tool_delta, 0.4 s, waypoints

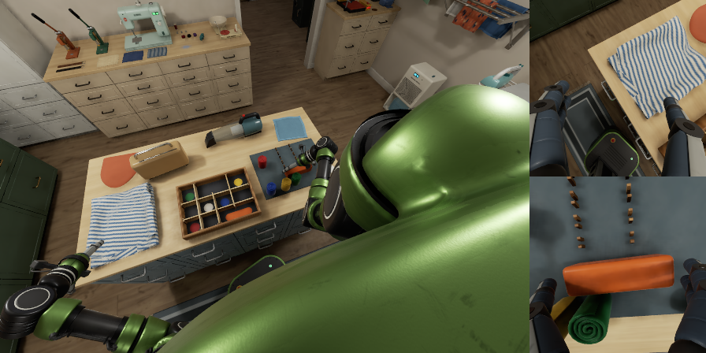R 191 873 556, -9 97 24, 94 1 33, 126, tips 0 -92 135, 12 90 136, -12 91 136. L -603 688 47, -48 86 15, 29 -1 96, 126, tips 0 75 145, 12 -74 147, -12 -74 147. Base. Head -34 60. Camera 933, 0 87 49, 100 0 0

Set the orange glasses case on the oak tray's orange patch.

R499500505t500499500i500501500m500500500 L500500500 B500500500 E500500
